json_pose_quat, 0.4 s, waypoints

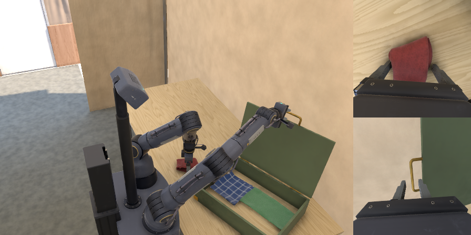R 736 -70 511, 83 37 -41, -38 -17 -91, 34. L 372 236 14, 0 0 -100, -41 -91 0, 110. Base. Camera -186 -1040 1387, 28 76 -59, 94 -35 0
{"right": {"position": [0.736, -0.070, 0.511], "rotation": [0.455, -0.704, 0.458, -0.296], "gripper": 0.034}, "left": {"position": [0.372, 0.236, 0.014], "rotation": [0.000, -0.977, 0.212, -0.001], "gripper": 0.110}, "base": [0.000, 0.000, 0.000]}

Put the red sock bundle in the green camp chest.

{"right": {"position": [0.736, -0.071, 0.511]}, "left": {"position": [0.370, 0.238, 0.014], "rotation": [0.000, -0.977, 0.212, 0.001], "gripper": 0.071}}
